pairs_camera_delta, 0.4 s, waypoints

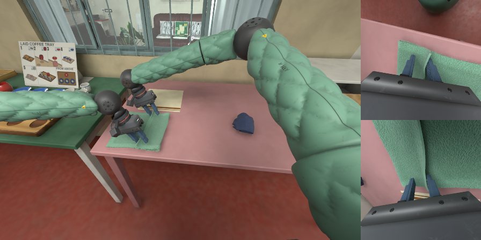R -140 -35 751, 42 73 55, -90 23 38, 30. L -167 90 607, 42 73 55, -90 23 38, 30. Base. Camera 494, 0 -76 -66

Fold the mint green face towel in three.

R: position x=-46 y=-28 z=-14 rotation rx=+0.7 ry=-2.5 rz=+2.9 | L: position x=-46 y=-28 z=-14 rotation rx=+0.4 ry=-2.4 rz=+2.7 | base forward=+0 left=+0 turn_left=+0.0
